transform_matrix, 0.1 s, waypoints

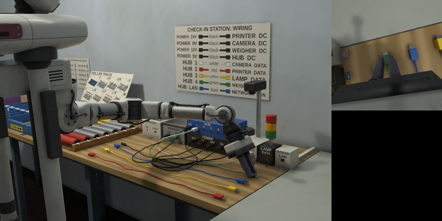R 758 -370 16, -1 -49 -87, -100 1 0, 17. Base. Camera -360 -1030 523, 71 67 -21, 68 -73 -4
matrix: -0.012 -1.000 -0.006 0.758 -0.870 0.013 -0.492 -0.370 0.492 -0.001 -0.870 0.016; gripper: 0.017
base: 0.000 0.000 0.000

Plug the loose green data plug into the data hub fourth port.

matrix: 0.085 -0.995 0.058 0.760 -0.864 -0.102 -0.494 -0.347 0.497 -0.008 -0.868 0.065; gripper: 0.000
base: 0.000 -0.001 0.001
